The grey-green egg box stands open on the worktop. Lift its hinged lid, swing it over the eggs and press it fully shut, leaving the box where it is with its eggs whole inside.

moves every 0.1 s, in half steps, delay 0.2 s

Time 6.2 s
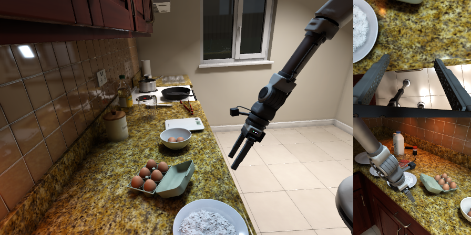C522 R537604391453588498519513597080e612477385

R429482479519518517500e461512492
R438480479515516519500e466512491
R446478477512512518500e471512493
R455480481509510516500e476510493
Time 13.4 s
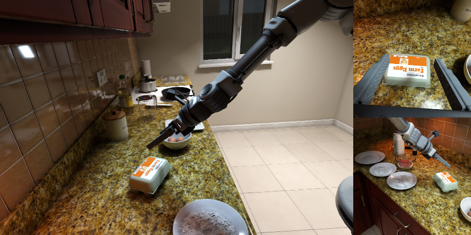C522 R477580393429564529538500592080e588484373

hold
hold
hold
hold
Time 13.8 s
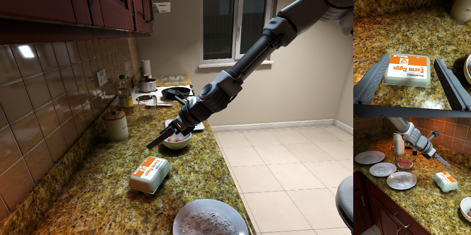C522 R477580393429564529538500592080e588484373

done
